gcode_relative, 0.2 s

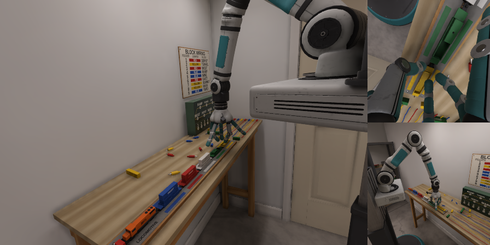R 473 -26 62, 1 -1 -100, 99 -14 1, 26, tips 0 -21 147, 111 -36 131, 12 17 147, -12 17 147, -110 -35 132. Base. Camera -109 619 370, 78 -57 -24, -60 -79 -9

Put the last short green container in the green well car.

G91 G1 X11.2 Y-43.4 Z0.1 A0.4 B-0.1 C-14.9 S25.7
